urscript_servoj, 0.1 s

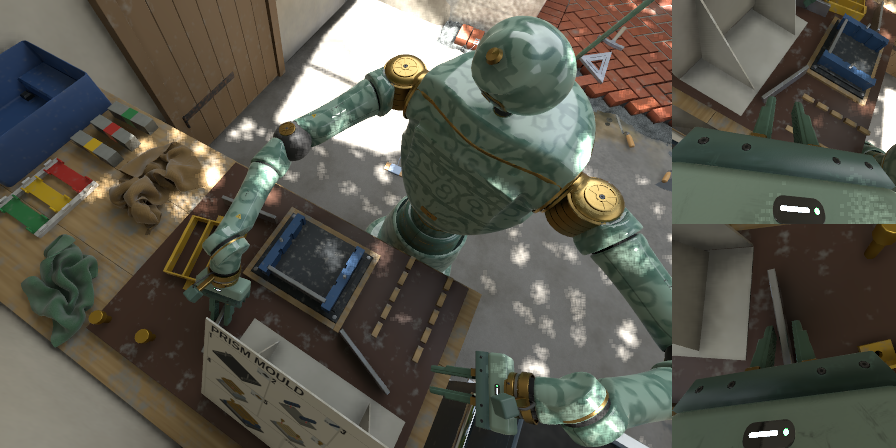R joints 93 20 -83 47 -114 57 -16, 781 -165 46, 55 27 -79, 45 -89 1, 24. L joints 96 72 -71 111 -93 68 -37, 543 250 193, 42 -60 -68, -82 -57 -1, 24. Torso joints 239. Base. Camera 674 90 815, -31 -28 -91, -72 70 3
servoj([1.6216, 0.3529, -1.4456, 0.8143, -1.9908, 0.9946, -0.2826]) # right
rq_move(200) # right
servoj([1.6673, 1.2543, -1.2356, 1.9440, -1.6152, 1.1793, -0.6454]) # left
rq_move(200) # left
set_torso([0.239])
set_base([0.000, 0.000, 0.0000])

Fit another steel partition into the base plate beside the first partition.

servoj([1.6209, 0.3516, -1.4430, 0.8091, -1.9860, 0.9958, -0.2880]) # right
set_base([0.000, 0.000, 0.0001])
